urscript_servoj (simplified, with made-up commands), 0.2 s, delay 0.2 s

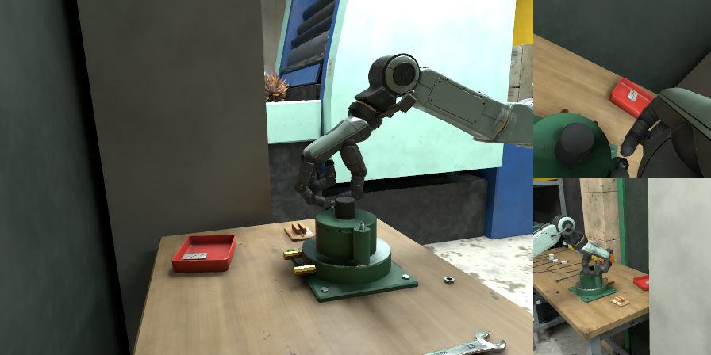R joints -2 18 97 -2 -78 13, 695 34 914, 1 10 -100, 99 -17 -1, 9, tips 22 36 128, 24 74 131, 8 55 76, -14 51 67. Torso joints 693. Camera 896 643 1110, -14 -97 -21, -99 15 -5
servoj([-0.0278, 0.3159, 1.6879, -0.0423, -1.3583, 0.2286])
rq_move(235)
set_thumb([0.022, 0.036, 0.128])
set_index([0.024, 0.074, 0.131])
set_middle([0.008, 0.055, 0.076])
set_ring([-0.014, 0.051, 0.067])
set_torso([0.693])

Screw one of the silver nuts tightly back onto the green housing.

servoj([0.0998, 0.3962, 1.5620, 0.3735, -1.4141, -0.4163])
rq_move(238)
set_thumb([0.022, 0.037, 0.129])
set_index([0.023, 0.074, 0.131])
set_middle([0.008, 0.053, 0.087])
set_ring([-0.013, 0.048, 0.078])
